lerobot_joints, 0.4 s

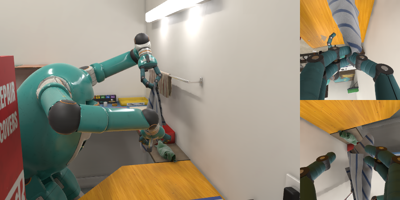R joints 61 86 -47 117 -52 42 32, 453 -157 893, 11 79 -60, -99 15 1, 53, tips 0 -35 145, 12 35 146, -12 35 146. L joints 123 61 -60 115 -76 75 95, 440 -5 1106, 23 -46 -86, 97 18 17, 0, tips 0 6 143, 12 -7 145, -12 -6 144. Torso joints 409. Base. Camera 450 -1302 1276, -2 98 -18, 100 2 0
{"right_j1.pos": 60.8, "right_j2.pos": 86.5, "right_j3.pos": -46.5, "right_j4.pos": 116.8, "right_j5.pos": -52.1, "right_j6.pos": 41.8, "right_j7.pos": 31.7, "right_grip.pos": 42, "right_thumb_x.pos": 0.0, "right_thumb_y.pos": -35.4, "right_thumb_z.pos": 145.3, "right_index_x.pos": 11.5, "right_index_y.pos": 34.5, "right_index_z.pos": 146.4, "right_middle_x.pos": -11.5, "right_middle_y.pos": 34.6, "right_middle_z.pos": 146.5, "left_j1.pos": 122.9, "left_j2.pos": 61.3, "left_j3.pos": -59.8, "left_j4.pos": 115.0, "left_j5.pos": -76.0, "left_j6.pos": 75.1, "left_j7.pos": 95.3, "left_grip.pos": 0, "left_thumb_x.pos": 0.0, "left_thumb_y.pos": 5.7, "left_thumb_z.pos": 142.7, "left_index_x.pos": 11.5, "left_index_y.pos": -7.1, "left_index_z.pos": 144.6, "left_middle_x.pos": -11.5, "left_middle_y.pos": -5.9, "left_middle_z.pos": 144.1, "t1.pos": 408.9, "forward.pos": 0.0, "left.pos": 0.0, "turn_left.pos": 0.0}

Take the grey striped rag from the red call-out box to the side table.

{"right_j1.pos": 62.1, "right_j2.pos": 93.6, "right_j3.pos": -55.7, "right_j4.pos": 132.3, "right_j5.pos": -73.9, "right_j6.pos": 20.7, "right_j7.pos": 60.3, "right_grip.pos": 38, "right_thumb_x.pos": 0.0, "right_thumb_y.pos": -34.1, "right_thumb_z.pos": 145.9, "right_index_x.pos": 11.5, "right_index_y.pos": 32.8, "right_index_z.pos": 146.6, "right_middle_x.pos": -11.5, "right_middle_y.pos": 32.7, "right_middle_z.pos": 146.7, "left_j1.pos": 122.9, "left_j2.pos": 61.3, "left_j3.pos": -59.8, "left_j4.pos": 115.0, "left_j5.pos": -76.0, "left_j6.pos": 75.1, "left_j7.pos": 95.3, "left_grip.pos": 0, "left_thumb_x.pos": 0.0, "left_thumb_y.pos": -8.6, "left_thumb_z.pos": 134.8, "left_index_x.pos": 11.5, "left_index_y.pos": 3.9, "left_index_z.pos": 139.2, "left_middle_x.pos": -11.5, "left_middle_y.pos": 4.9, "left_middle_z.pos": 139.2, "t1.pos": 408.9, "forward.pos": -0.1, "left.pos": 0.1, "turn_left.pos": 0.0}
